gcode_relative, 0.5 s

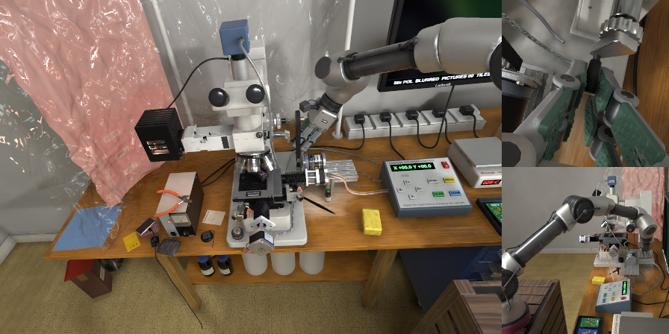R 826 508 109, -1 53 -85, 100 -1 -2, 10. Camera 111 580 663, 74 10 -67, 3 -99 -12

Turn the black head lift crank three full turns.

G91 G1 X0.8 Y0.3 Z-0.1 A-0.2 B0.1 C-0.1 S26.5
